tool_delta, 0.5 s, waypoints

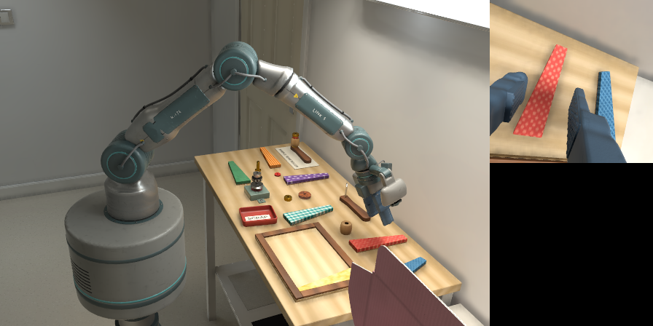R 407 742 1146, 42 90 -9, 31 -24 -92, 52. Base. Camera 844, 1 45 90, 100 -1 0

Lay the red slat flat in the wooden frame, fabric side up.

R480486544500500500500 B500500500
